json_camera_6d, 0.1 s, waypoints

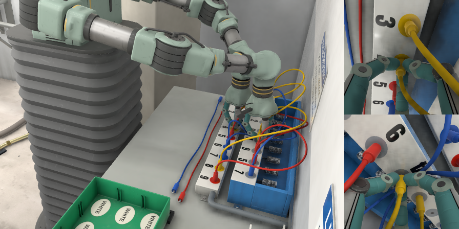R 272 67 1118, 7 86 51, -9 -51 86, 7, tips 0 -12 145, 9 6 144, -10 5 144. L 221 32 1263, -3 86 51, 93 -16 32, 7, tips 0 10 144, 10 -6 145, -11 -5 145. Base. Camera 730, 4 -85 -52
{"right": {"position": [0.272, 0.067, 1.118], "rotation": [-0.993, 0.105, -0.045, -0.093, -0.506, 0.857], "gripper": 0.007, "thumb": [0.000, -0.012, 0.145], "index": [0.009, 0.006, 0.144], "middle": [-0.010, 0.005, 0.144]}, "left": {"position": [0.221, 0.032, 1.263], "rotation": [-0.356, -0.487, 0.798, 0.934, -0.160, 0.319], "gripper": 0.007, "thumb": [0.000, 0.010, 0.144], "index": [0.010, -0.006, 0.145], "middle": [-0.011, -0.005, 0.145]}, "base": [0.000, 0.000, 0.000]}

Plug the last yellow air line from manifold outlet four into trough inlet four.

{"right": {"position": [0.269, 0.081, 1.126], "rotation": [-0.994, 0.095, -0.055, -0.096, -0.507, 0.856], "gripper": 0.011, "thumb": [0.000, 0.008, 0.133], "index": [-0.014, -0.008, 0.126], "middle": [0.014, -0.008, 0.126]}, "left": {"position": [0.220, 0.043, 1.270], "rotation": [-0.354, -0.493, 0.795, 0.935, -0.154, 0.321], "gripper": 0.013, "thumb": [0.000, -0.009, 0.133], "index": [-0.015, 0.009, 0.126], "middle": [0.014, 0.008, 0.126]}, "base": [0.000, 0.000, 0.001]}
